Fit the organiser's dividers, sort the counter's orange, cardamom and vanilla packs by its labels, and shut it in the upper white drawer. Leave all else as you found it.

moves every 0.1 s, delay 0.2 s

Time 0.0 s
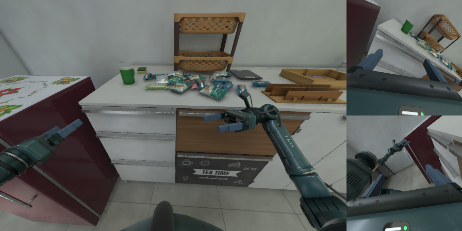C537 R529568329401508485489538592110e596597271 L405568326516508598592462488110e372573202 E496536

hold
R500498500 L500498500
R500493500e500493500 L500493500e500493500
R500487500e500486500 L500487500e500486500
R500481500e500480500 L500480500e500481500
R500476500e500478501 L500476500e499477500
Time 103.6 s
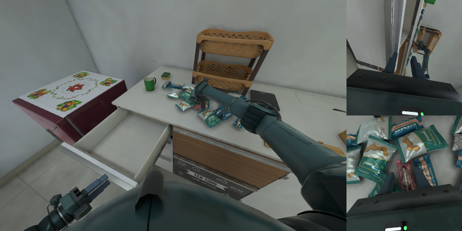C544 R542622416515577562597500477044e563567314 L431626293558524578518403516036e364559211 E492544

R501508500500500500497 L504488535501506516500
R501509499 L503492531501504514500
R501510499 L502493531500504513500
L502492532500504513500
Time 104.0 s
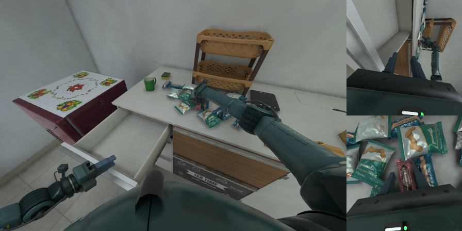C544 R542624416515576563597499477046e563568314 L434620307558535573540409512036e364560215 E492544

L501492533501504513500
L502491532501505513500e501507526
R501499500500500501500 L501490536500506516500e504513528
L500488544500507520500e508518536
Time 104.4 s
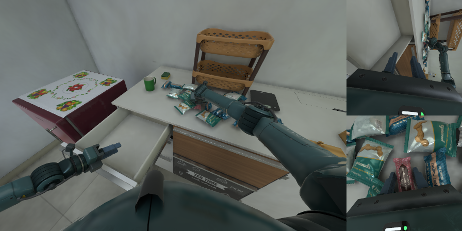C544 R542626416515577562597499477047e562569314 L435617322555547569559420508036e364564227 E492544

R500500501 L497486547501509523500
L491487542502512523500
L485490532503516521500
L480492523504521518500
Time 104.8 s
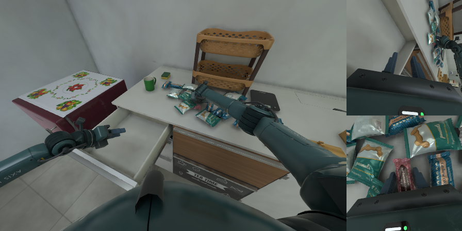C544 R542626416515577562597500477047e562568314 L434611340547562563581442497036e368569242 E492544

L475493515504525516500
L471495508504527515500
L468496503504528515500
L465497501504527515500
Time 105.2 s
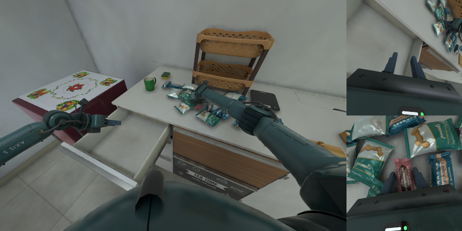C544 R542626416515577562597500477047e562568314 L424609347550571550586463465036e368566250 E492544

L464498501504527515497
L464498501504527515500
L465498501504527514500
L465498501504526514500
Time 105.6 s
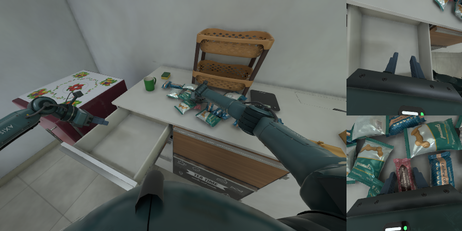C544 R542626416515577563597500477047e562568314 L411608348551578536574481436033e369564253 E492544

L469499501504523513500
L474499501503518511500
R500500500500500500497 L484499501502512507500
L492500500501506504500
